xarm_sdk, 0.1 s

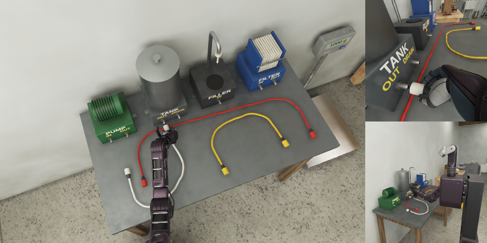R 606 -432 49, 68 7 -73, -18 -95 -25, 18, tips 13 25 104, 21 57 105, 6 55 106, -8 35 47, -18 35 43. Base. Camera 29 -263 1488, 37 -17 -91, -47 -88 -3
arm.set_servo_cartesian([605.7, -431.6, 49.1, -161.0, -39.0, -23.1])
arm.set_gripper_position(191)
arm.move_thumb(12.6, 25.3, 104.1)
arm.move_index(20.7, 56.7, 105.3)
arm.move_middle(6.2, 55.3, 105.6)
arm.move_ring(-8.1, 35.3, 47.2)
arm.move_little(-18.4, 35.1, 42.7)
base.move(0.0, 0.0, 0.0)

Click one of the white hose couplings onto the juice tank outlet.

arm.set_servo_cartesian([607.3, -431.7, 49.2, -161.0, -39.0, -23.1])
arm.set_gripper_position(33)
arm.move_thumb(15.5, 53.1, 91.4)
arm.move_index(18.1, 42.0, 101.0)
arm.move_middle(4.9, 39.8, 98.9)
arm.move_ring(-8.2, 34.5, 48.0)
arm.move_little(-18.1, 35.1, 42.5)
